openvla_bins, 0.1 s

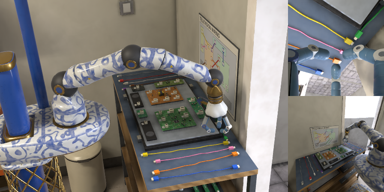R 312 146 1683, 16 86 49, 97 -23 10, 26, tips 0 -21 133, 18 11 133, -18 10 133. Base. Camera 1053, -6 -87 -49

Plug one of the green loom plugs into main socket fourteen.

135 130 138 127 127 129 52 128 128 128 128 128 128 128 128 128 128 128 128
